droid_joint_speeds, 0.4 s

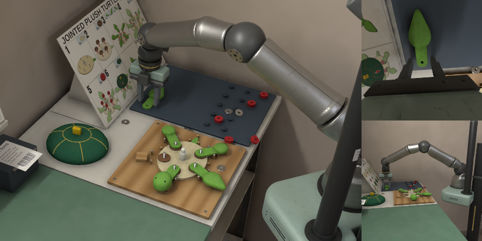R joints -47 56 -27 67 25 63 65, 594 357 20, 0 0 -100, -71 -70 0, 42. Torso joints 453. Base. Camera -821 904 1104, 72 -34 -61, -38 -92 6

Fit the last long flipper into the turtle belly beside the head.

[0.01, 0.05, 0.02, -0.01, 0.00, -0.03, -0.01, 0.62, 0.000, 0.000, 0.000, 0.000]
